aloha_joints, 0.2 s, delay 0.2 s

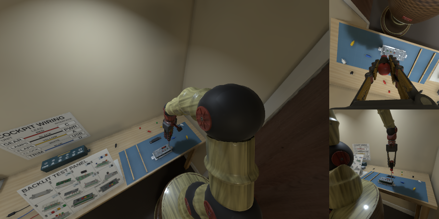R joints 9 -8 31 115 0 42 -32, 430 -63 1067, 0 0 -100, -39 92 0, 31. Torso joints 285. Base. Camera 49 156 1779, 64 -30 -71, -43 -90 0
[0.157, -0.138, 0.542, 2.010, -0.001, 0.726, -0.552, 0.23, 0.285, 0.000, 0.000, 0.000]

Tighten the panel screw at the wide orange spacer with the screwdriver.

[0.155, -0.145, 0.544, 2.015, 0.002, 0.727, -1.529, 0.17, 0.285, 0.000, 0.000, 0.000]
